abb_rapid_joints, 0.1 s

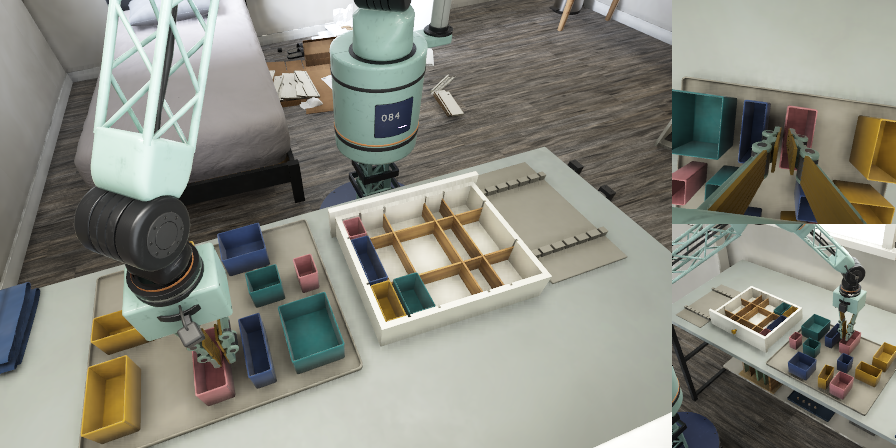R joints 41 55 82 0 42 -41, 716 -598 74, 0 0 -100, 0 -100 0, 13. Torso joints 150. Camera 1055 -462 713, -64 18 -75, 32 95 -5
MoveAbsJ [41.1,55.4,82.4,0.2,42.1,-41.3], vmax, fine, tool0;
g_MoveTo 13.0;
Set_torso [149.9];

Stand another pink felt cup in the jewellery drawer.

MoveAbsJ [41.1,55.4,82.3,0.2,42.2,-41.3], vmax, fine, tool0;
g_MoveTo 0.0;
